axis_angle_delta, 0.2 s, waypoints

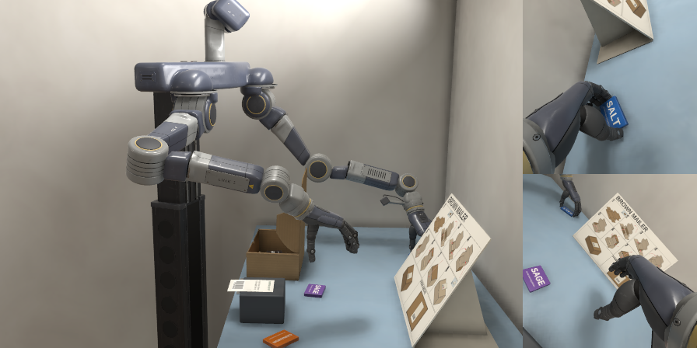R 498 -263 1022, 13 11 -98, 76 63 17, 86, tips 15 -4 125, 21 97 125, 4 97 125, -12 98 122, -27 98 106. L 636 255 865, 0 0 -100, -71 70 0, 66, tips 15 -9 126, 21 -89 126, 4 -90 125, -12 -90 122, -27 -90 109. Base. Camera 899 -1541 1486, -41 89 -20, 91 42 -1

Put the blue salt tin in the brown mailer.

right position: 0.0 0.1 -0.1; rotation: -0.33 0.77 0.54 0.5; gripper: 8.5; thumb: 0.0 0.0 0.0; ring: 0.0 0.0 0.0; little: 0.0 0.0 0.0
left position: 0.0 0.0 4.0; rotation: -0.97 -0.12 -0.23 0.1; gripper: 5.0; thumb: 0.1 -1.6 -0.2; index: 0.0 0.9 0.0; middle: 0.0 0.5 -0.1; ring: 0.0 0.2 0.0; little: 0.0 0.2 0.0
base: 0.1 0.0 0.0
